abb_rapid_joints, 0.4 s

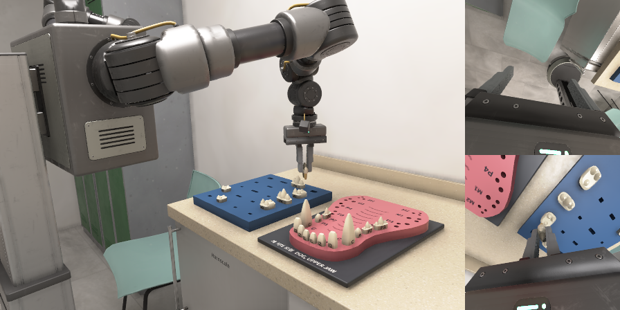R joints 103 24 -115 91 -70 11 104, 567 -212 115, 1 0 -100, -79 62 0, 14. L joints -23 130 19 118 -63 27 140, 413 457 268, 0 0 -100, 0 -100 0, 110. Torso joints 812. Base. Camera -233 -853 400, 62 75 -23, 76 -65 -5
T_ROB_R: MoveAbsJ [102.8,23.9,-114.9,90.6,-69.9,11.3,104.4], vmax, fine, tool0;
T_ROB_R: g_MoveTo 14.0;
T_ROB_L: MoveAbsJ [-22.8,130.2,19.0,118.2,-63.1,27.4,139.6], vmax, fine, tool0;
T_ROB_L: g_MoveTo 110.0;
Set_torso [812.1];
Set_base [0.0,0.0,0.0];

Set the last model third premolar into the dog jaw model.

T_ROB_R: MoveAbsJ [102.2,34.5,-113.4,98.6,-72.2,7.5,118.4], vmax, fine, tool0;
T_ROB_R: g_MoveTo 0.0;
T_ROB_L: MoveAbsJ [-22.7,130.2,19.0,118.3,-63.1,27.3,139.7], vmax, fine, tool0;
